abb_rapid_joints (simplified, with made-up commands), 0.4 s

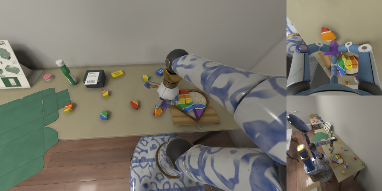R joints -27 -22 -16 131 -5 69 59, 291 25 78, 1 2 -100, 70 -71 -1, 22, tips 0 -20 132, 16 9 133, -17 9 133. Torso joints 243. Base. Camera 13 146 535, 59 -4 -81, -6 -100 0
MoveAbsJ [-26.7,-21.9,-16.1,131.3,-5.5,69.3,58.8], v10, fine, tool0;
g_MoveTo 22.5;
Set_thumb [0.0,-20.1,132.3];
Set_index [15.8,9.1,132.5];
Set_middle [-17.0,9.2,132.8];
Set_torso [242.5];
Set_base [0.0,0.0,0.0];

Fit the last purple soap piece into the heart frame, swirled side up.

MoveAbsJ [-23.2,-28.6,-33.2,132.6,-15.9,72.4,37.7], v300, fine, tool0;
g_MoveTo 7.9;
Set_thumb [0.0,-12.6,127.8];
Set_index [5.5,3.0,125.9];
Set_middle [-5.4,3.7,125.3];
Set_base [-0.1,0.1,0.0];
